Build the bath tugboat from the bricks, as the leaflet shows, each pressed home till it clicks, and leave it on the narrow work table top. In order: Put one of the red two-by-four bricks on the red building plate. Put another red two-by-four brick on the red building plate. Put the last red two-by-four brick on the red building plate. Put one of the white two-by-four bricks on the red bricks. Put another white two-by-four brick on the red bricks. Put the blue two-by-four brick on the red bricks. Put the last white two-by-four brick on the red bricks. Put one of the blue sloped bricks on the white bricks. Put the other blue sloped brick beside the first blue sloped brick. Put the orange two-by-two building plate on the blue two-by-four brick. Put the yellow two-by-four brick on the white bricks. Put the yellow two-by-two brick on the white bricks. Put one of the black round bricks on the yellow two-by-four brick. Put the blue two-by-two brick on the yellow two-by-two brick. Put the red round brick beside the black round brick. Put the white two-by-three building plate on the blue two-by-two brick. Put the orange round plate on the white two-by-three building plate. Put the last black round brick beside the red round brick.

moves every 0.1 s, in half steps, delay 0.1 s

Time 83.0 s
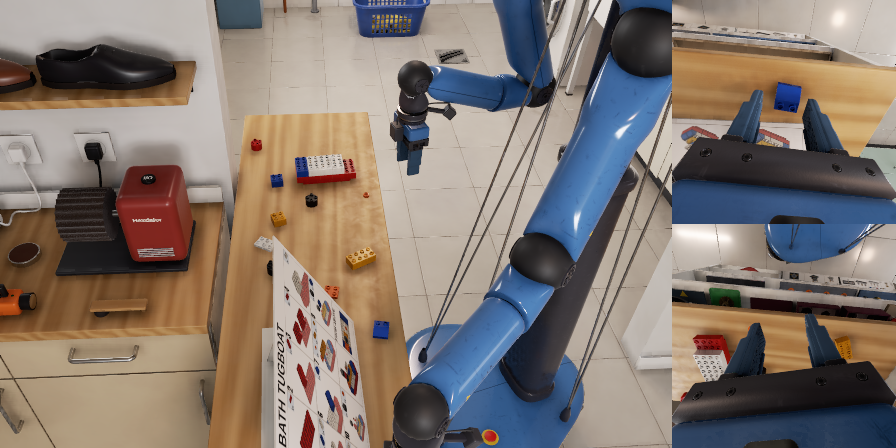C541 R541719554501600500532500405050e615679578 L526748370500600500494500400049e579673427

L499526498
L500518500498500501460
L500510500498500501460
L501506502500500500460
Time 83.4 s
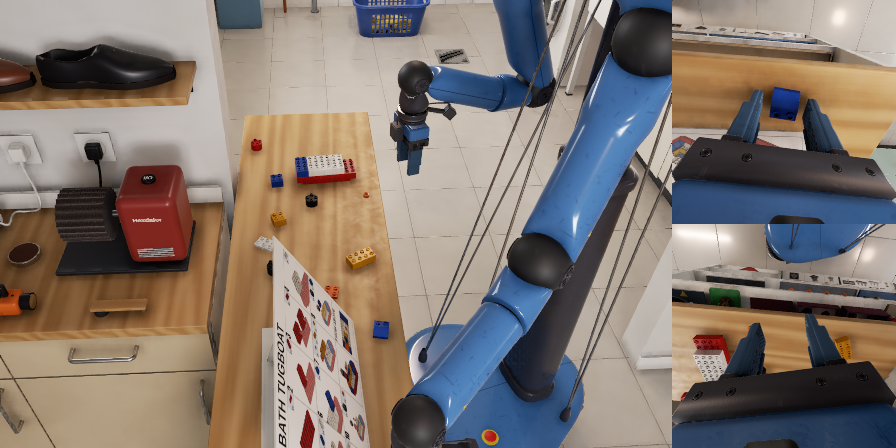C541 R541719554501600500532500405050e615679578 L526753370500600500493500400049e578672426

L500502500
hold
L500498500500500500462
hold
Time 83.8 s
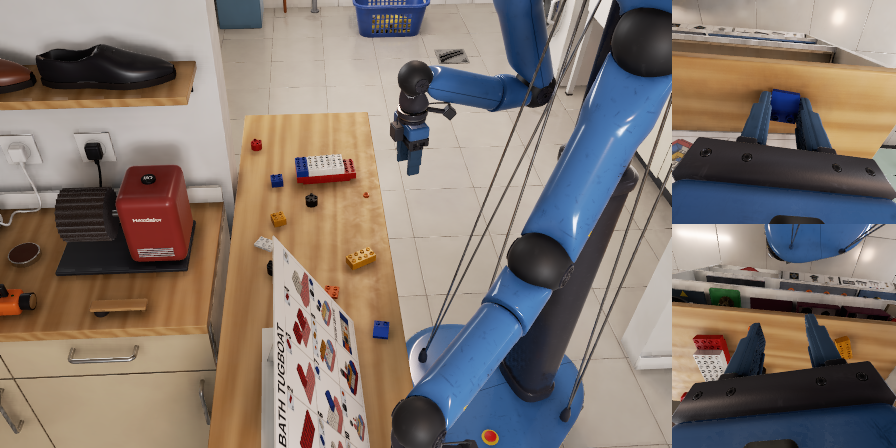C541 R541719554501600500532500405050e615679578 L526754370500600500493500400031e578672426

L500500500
hold
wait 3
L500486500
L501472502
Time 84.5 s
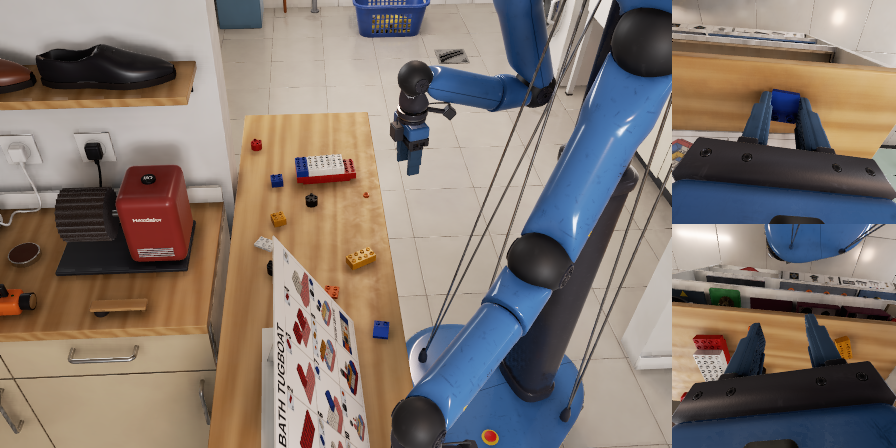C541 R541719554501600500532500405050e615679578 L525753370500600500493500400030e578672427

L504456512500498500500
L507448527500494500500
L517462557500488500500
L526480587502482499500
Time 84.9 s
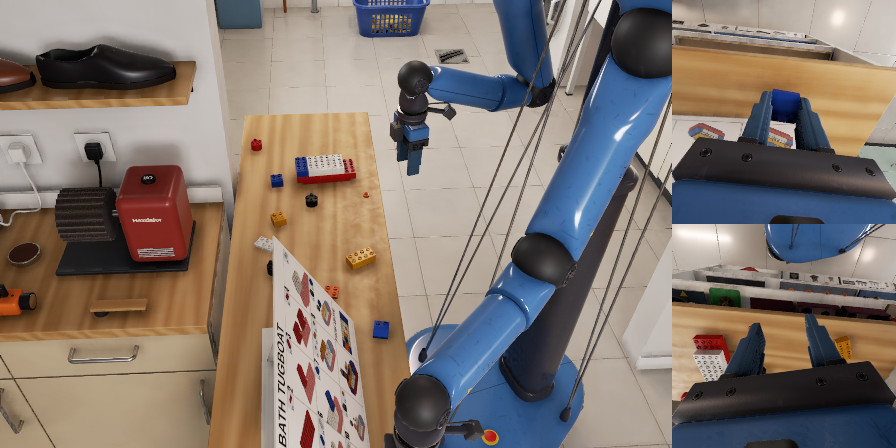C541 R541719554501600500532500405050e615679578 L527744376499600499498499400030e583678434

L531492601502478499500
L530496602502476499500
L530498602502476499500
L530498602502476499500
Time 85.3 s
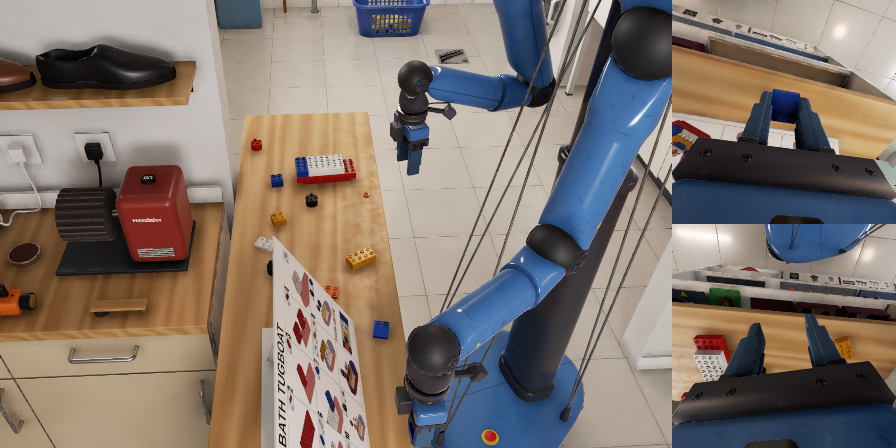C541 R541719554501600500532500405050e615679578 L534742398500600500515500401030e595685450

L528498596500478500500
L525500586500482500500
L519502563503486500500
L511502539503490500500
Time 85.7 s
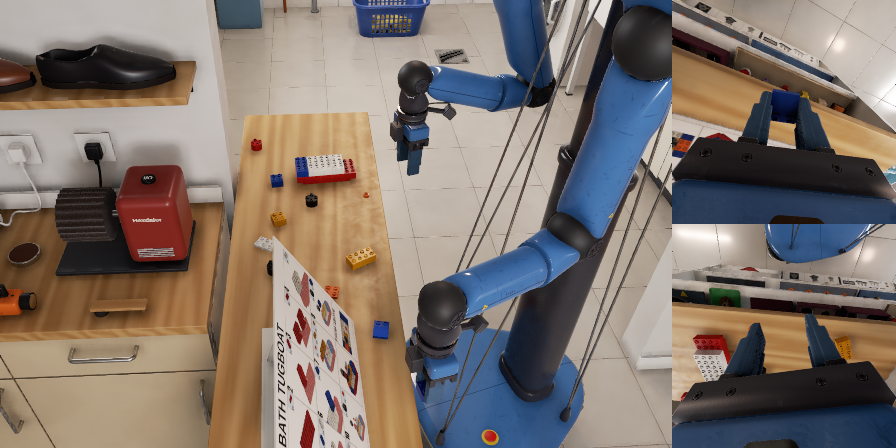C541 R541719554501600500532500405050e615679578 L539742417500600499529500404030e606688460

L505500516
hold
L500500500
hold
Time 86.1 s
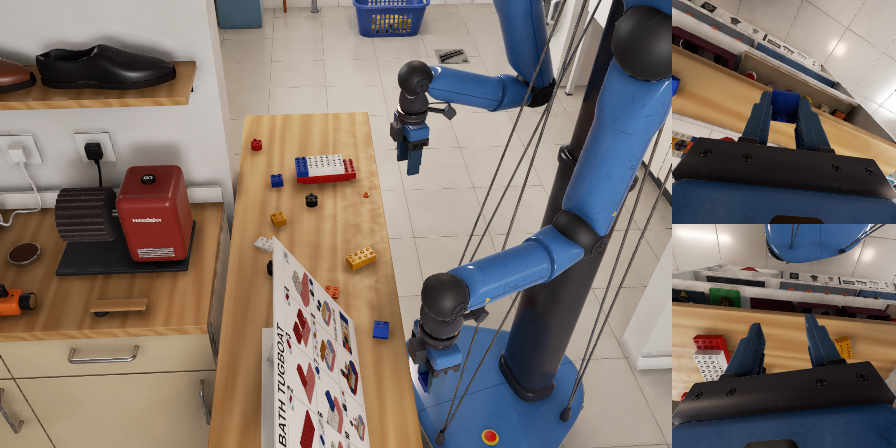C541 R541719554501600500532500405050e615679578 L540742419500600500531500405030e608688461

hold
B499495496
B498486488
B496476480
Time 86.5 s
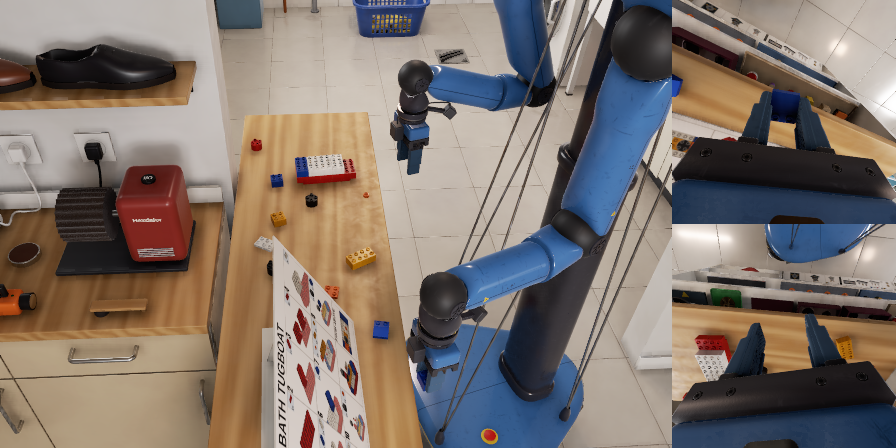C541 R541719557500600501530500405050e615679581 L538742422499600501529501404030e606688464

R497502510498498501500 B495467473
B493460466
B492456462
L501498504 B491454460
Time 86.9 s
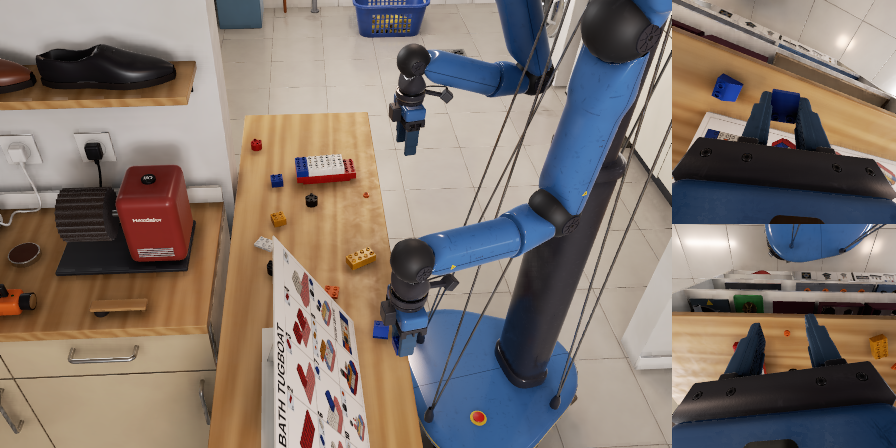C541 R542720582500600500521500402050e619679597 L526742448500600500520500402030e598688482

B492453460
B492455462
B493460465
B494466470
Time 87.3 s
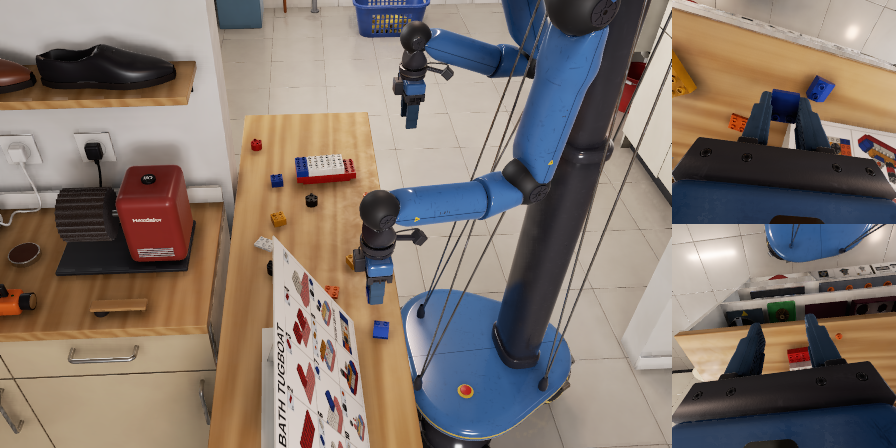C541 R548720610500600500510500400050e625679616 L516742479500600500508500400030e591688504

B496473477
B497483485
B499492493
B500493494
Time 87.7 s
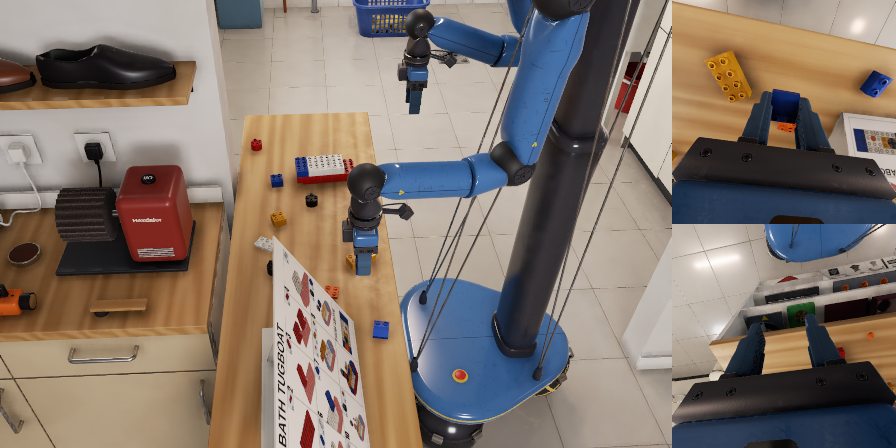C541 R551720623500600499505499400050e629679624 L512741493500600500503500400030e589688514

B502485487
B503472476
B505461467
B505453461
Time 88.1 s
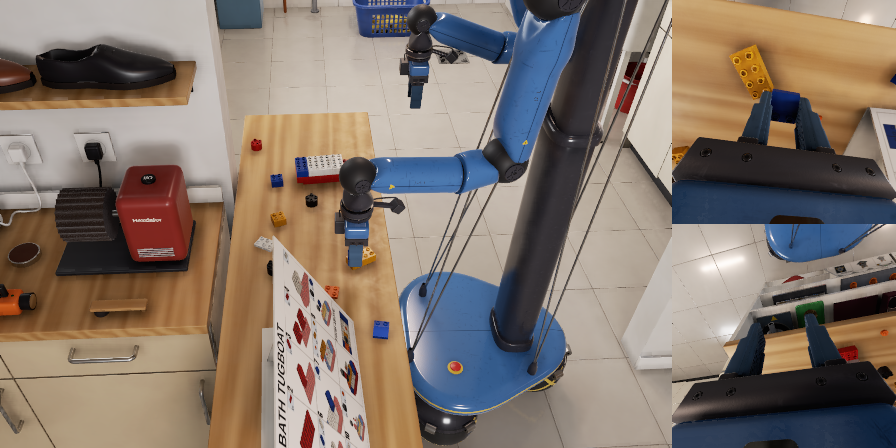C541 R553719635500600501498501400050e631679634 L505742508500600501496501400030e584688526

B505448456
B505446455
B505449457
B504455460
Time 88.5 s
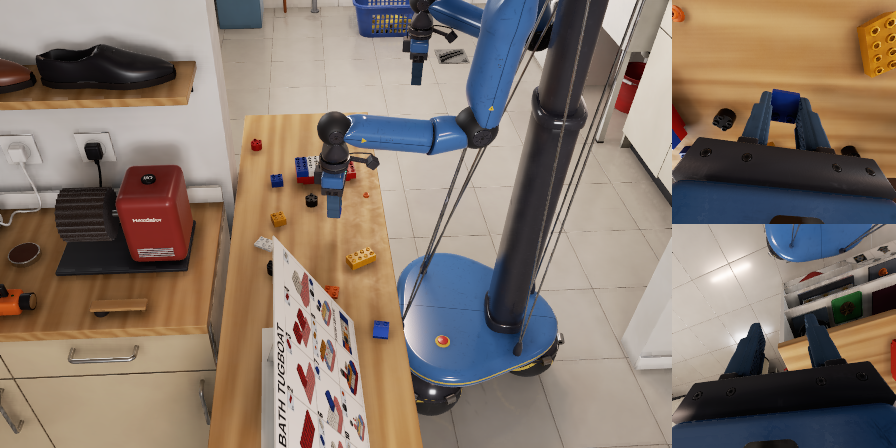C541 R559720668500600500485500401050e636679654 L495742549500600500483500401030e575688554

B503463467
B503472476
B502483485
hold
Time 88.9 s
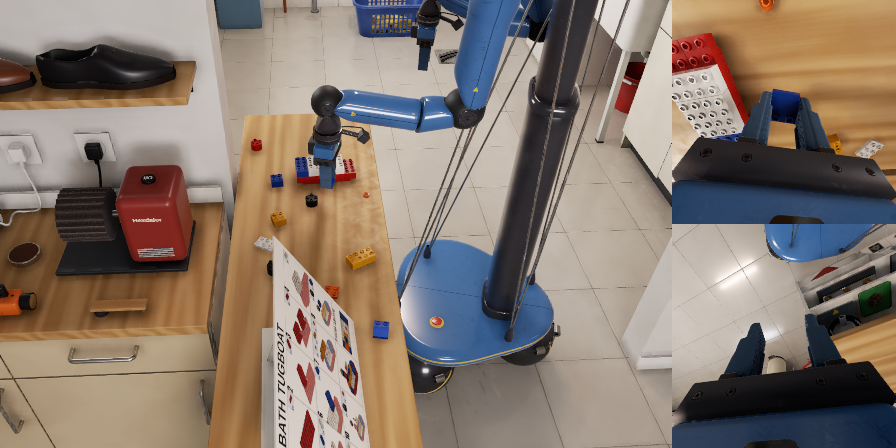C541 R566720685500600499477499403050e641679664 L493741571500600500475500403030e572688569

hold
hold
hold
hold
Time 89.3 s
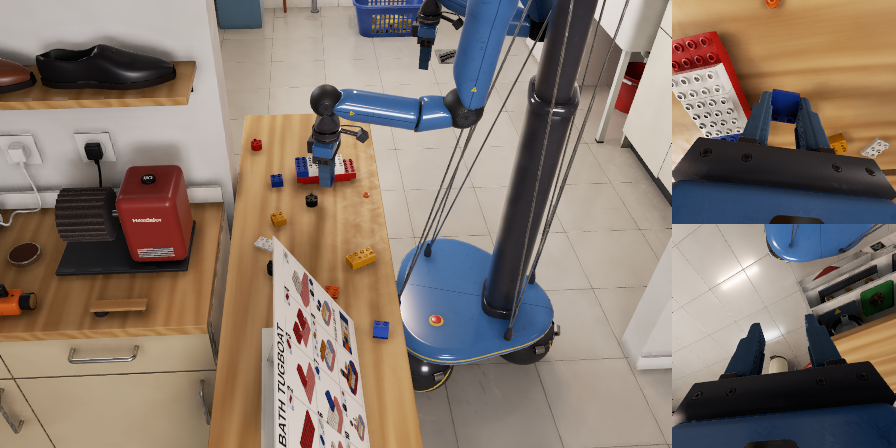C541 R566719683500600500477500403050e641679664 L492742569500600501475501403030e572688569

hold
hold
hold
hold
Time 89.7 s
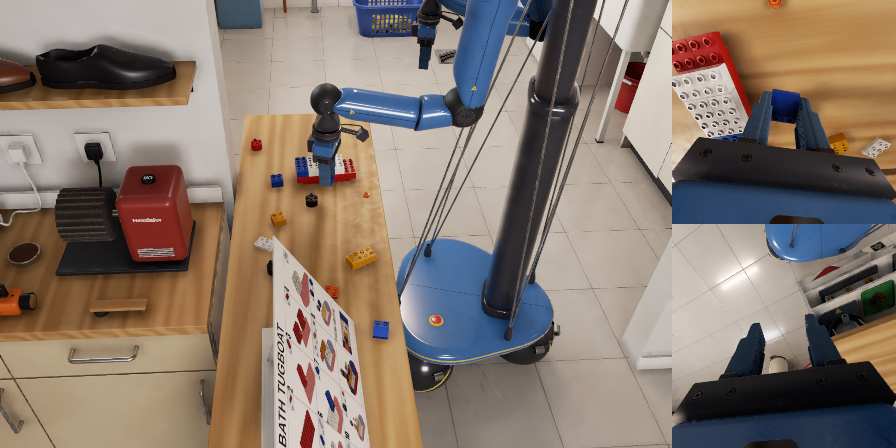C541 R566720685500600500477500403050e641679665 L493742570500600500475500403030e572688570

hold
L501488502500498500500
L507476513500496500500
L519476540500486500500
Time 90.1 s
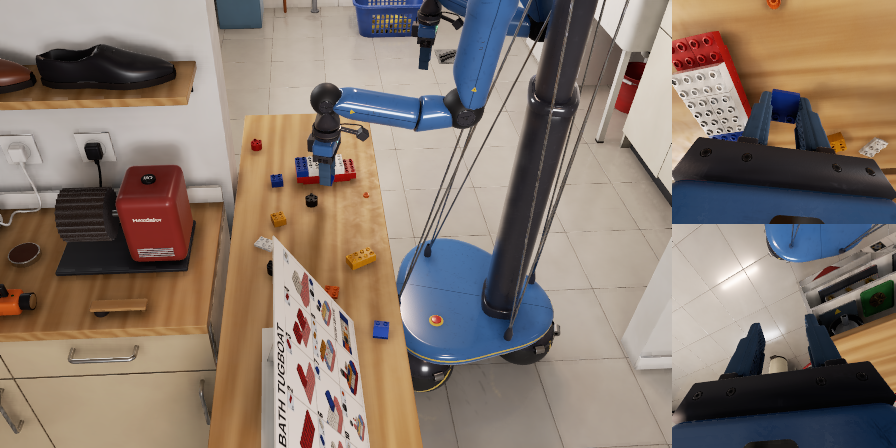C541 R566719684500600500477500403050e641679664 L493739571500600500476500403030e573688569

L532482568500476500500
L539490585500470500500
L543496590502468499500
L542502586502468499500
